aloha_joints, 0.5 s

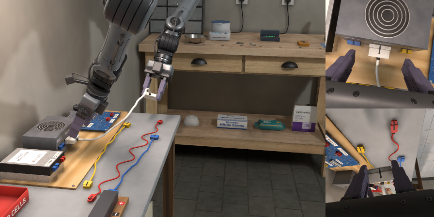R joints 22 48 -88 104 -11 -20 13, 246 -82 104, 16 56 -81, -99 5 -16, 46. L joints 19 44 -77 94 0 -51 -95, 391 216 79, 47 4 -88, 7 -100 0, 94. Torso joints 703. Base. Camera -165 1339 562, 24 -92 -33, -97 -25 0
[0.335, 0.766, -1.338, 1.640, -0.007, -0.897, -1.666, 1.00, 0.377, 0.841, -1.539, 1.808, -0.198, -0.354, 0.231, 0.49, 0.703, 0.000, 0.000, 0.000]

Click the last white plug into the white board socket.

[0.389, 0.905, -1.532, 1.931, 0.208, -0.817, -1.998, 1.00, 0.377, 0.841, -1.539, 1.808, -0.197, -0.353, 0.231, 0.38, 0.703, 0.000, 0.000, 0.000]
